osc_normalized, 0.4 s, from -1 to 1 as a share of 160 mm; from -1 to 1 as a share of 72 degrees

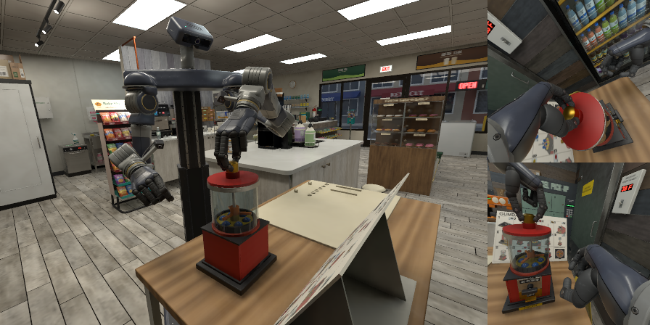R 536 -148 1086, 35 55 -76, 92 -6 38, 8, tips 17 31 106, 18 64 108, 7 43 74, -10 40 66, -21 39 59. L 613 -4 1188, -1 -1 -100, -59 81 0, 21, tips 19 -29 124, 24 -64 125, 5 -64 125, -10 -43 56, -22 -42 50. Base. Camera 1130 -170 1314, -91 35 -22, 37 93 -4

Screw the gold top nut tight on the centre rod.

[0.000, 0.000, 0.000, 0.000, 0.000, 0.000, 0.83, 0.000, 0.000, 0.000, 0.000, 0.000, 0.000, 0.000, 0.000, 0.000, 0.000, 0.000, 0.000, 0.000, 0.000, 0.000, -0.002, -0.005, -0.002, 0.004, -0.004, 0.043, 0.45, 0.068, 0.180, 0.063, 0.012, -0.090, 0.022, -0.005, -0.094, 0.033, 0.000, 0.000, 0.000, 0.000, 0.000, 0.000, 0.000, 0.000, 0.000]
